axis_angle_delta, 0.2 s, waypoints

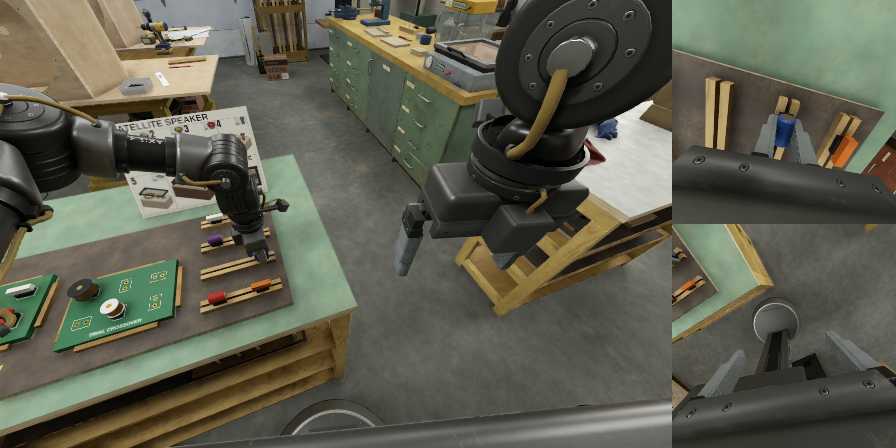R 277 -154 344, 0 0 -100, 0 -100 0, 110. L 518 159 44, 0 0 -100, -95 -31 1, 20. Base. Camera 129 -6 585, 66 -5 -75, -8 -100 0

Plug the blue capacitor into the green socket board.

right position: 0.0 0.0 0.0
left position: 0.0 0.1 0.5; gripper: 0.0
base: 0.0 0.0 0.0
